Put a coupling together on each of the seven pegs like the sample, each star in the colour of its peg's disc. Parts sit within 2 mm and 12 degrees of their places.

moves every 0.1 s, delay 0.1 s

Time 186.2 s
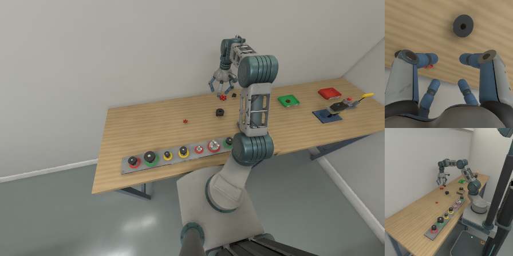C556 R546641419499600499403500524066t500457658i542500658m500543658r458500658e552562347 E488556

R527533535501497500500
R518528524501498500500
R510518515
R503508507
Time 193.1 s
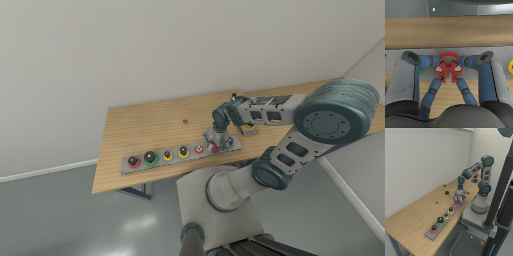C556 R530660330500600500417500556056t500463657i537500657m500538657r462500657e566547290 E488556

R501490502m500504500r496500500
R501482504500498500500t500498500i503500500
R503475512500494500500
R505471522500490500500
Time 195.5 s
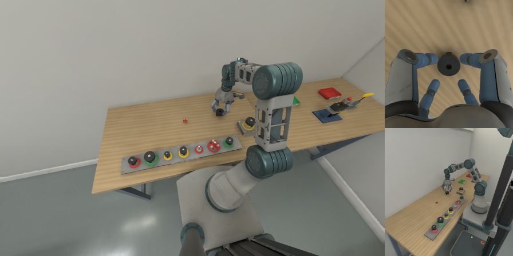C556 R546657393500600500406500465066t500457657i543500657m500542657r457500657e559559330 E488556

R500516499
R500513500t500504500i496500500m500496500r504500500
R500509500
R500506500m500496500r504500500
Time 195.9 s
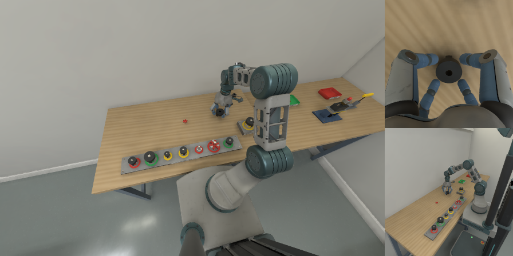C556 R546663393500600500407500464065t500458657i542500657m500542657r458500657e559561333 E488556

Rt500504500i496500500m500496500r504500500
Rm500496500r504500500
Rt500501500m500498500
Rt500506498i490500497m500490497r511500497
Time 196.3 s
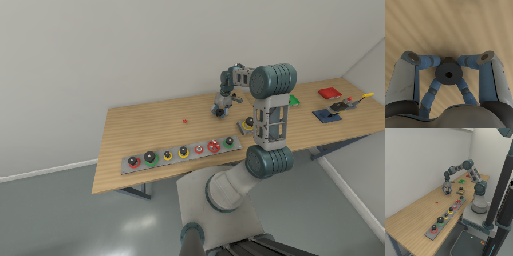C556 R546664393500600500407500464053t500464657i537500657m500536657r464500657e559562333 E488556

Rt500501500i498500500m500497500r503500500
Rt500507499i489500497m500489497r511500497
Rt500512496i481500493m500481493r519500492
Rt500515495i477500491m500478491r523500490
hold
Rt500513495
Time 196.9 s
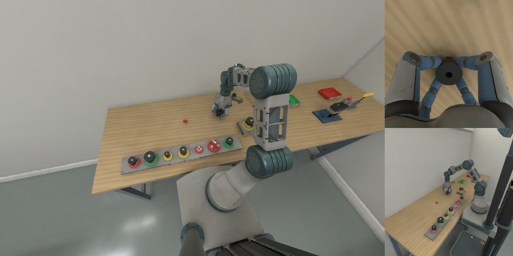C556 R546664393500600500407500464047t500467656i534500657m500533657r467500657e559562333 E488556

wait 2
R500496500
R500491499
R498485494500503500500
R496480487500506500500
R494468475500511500500
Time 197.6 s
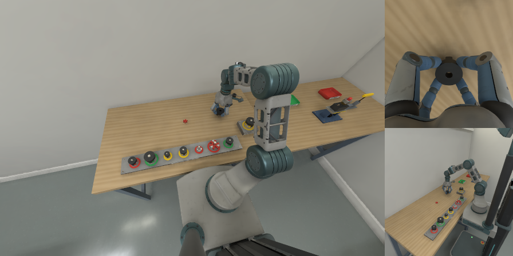C556 R545661392500600500406500465047t500467656i534500657m500533657r467500657e559560331 E488556

R491460463500516500500
R488467450499521500500
R486480442499524500500
R485491439499526500500
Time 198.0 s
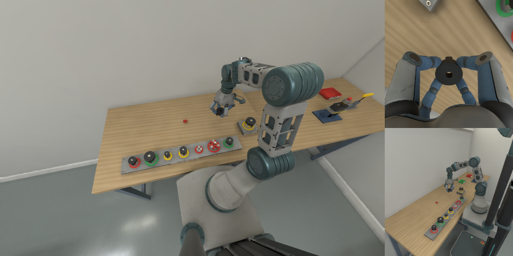C556 R542647378500600501401500487047t500467656i534500657m500533657r467500657e561551315 E488556

R484497437499527500500
R484500437499527500500
R485500439499526500500
R487500447498523501500
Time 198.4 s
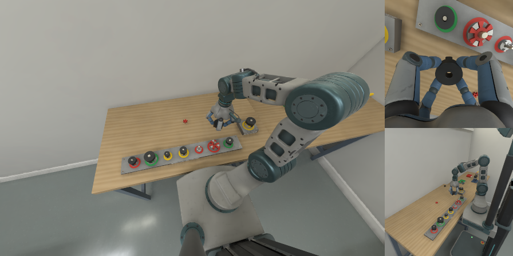C556 R535645351501600501403500526047t500467656i534500657m500533657r467500657e566546295 E488556

R489501456498519501500e512500476
R492504469499513500500e506500485
R495506480499508500500
R497505492
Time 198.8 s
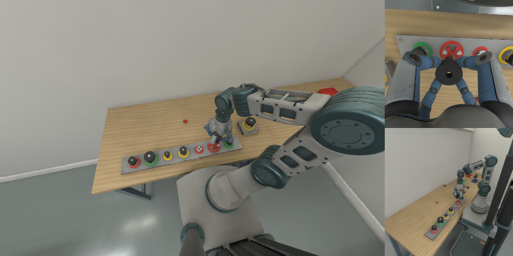C556 R530646333501600501414500551047t500467656i534500657m500533657r467500657e571546285 E488556

hold
R500500499
hold
R500501500
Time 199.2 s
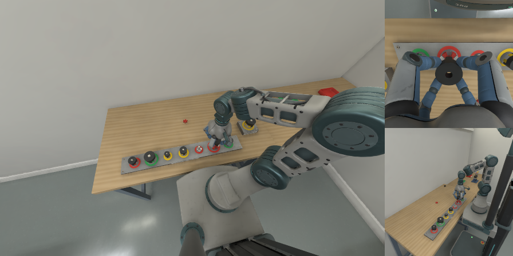C556 R530647330500600500416500554047t500467656i534500657m500533657r467500657e571546284 E488556

R500507499
R500513499500499501500
R499513500
R500510500
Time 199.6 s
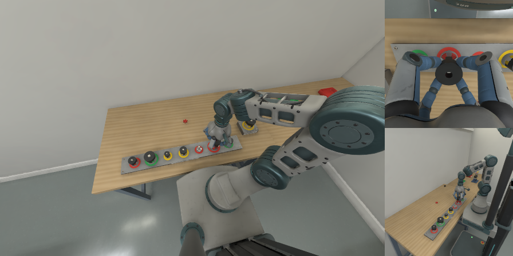C556 R530650330500600500415500553047t500467656i534500657m500533657r467500657e571546285 E488556

R500508500
R500508500
R500509500
R500510500
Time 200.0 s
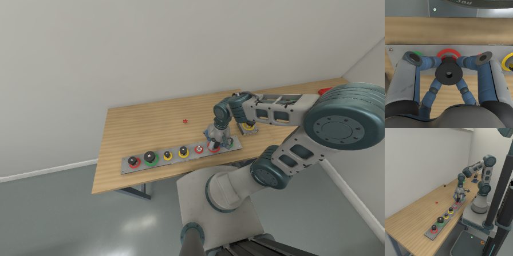C556 R530654330500600500415500553047t500467656i534500657m500533657r467500657e569546287 E488556

R500506500
hold
hold
Rt500510497i483500494m500483494r516500494
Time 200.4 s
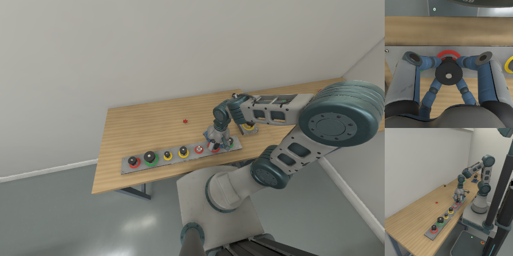C556 R530657330499600500415500553047t500467656i534500657m500533657r467500657e568546289 E488556

Rt500503499i494500498m500494498r506500498
Rt500499500i501500500m500501500r499500500
R500499500t500497500i503500500m500503500r497500500
Rt500495500i505500500m500505500r495500500
R500497500t500493500i507500500m500508500r492500500
R500490500i505500500m500506500r494500500
R499483501t500505501i495500501m500496501r504500501
